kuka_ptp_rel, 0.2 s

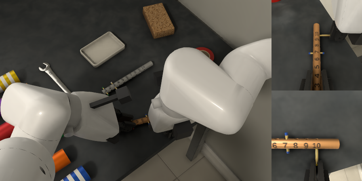R joints 15 24 8 120 -10 34 42, 539 -125 26, 6 -1 -100, -18 -98 0, 3. L joints 28 46 -8 88 65 57 -121, 602 -34 28, -14 -69 -71, -98 19 0, 14. Camera 307 73 687, 47 -22 -86, -45 -89 -1

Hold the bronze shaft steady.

R: PTP_REL {A1 -0.07, A2 0.19, A3 -0.03, A4 -0.34, A5 0.02, A6 0.14, A7 -0.14}
R: GRIP(0.0)
L: GRIP(0.0)
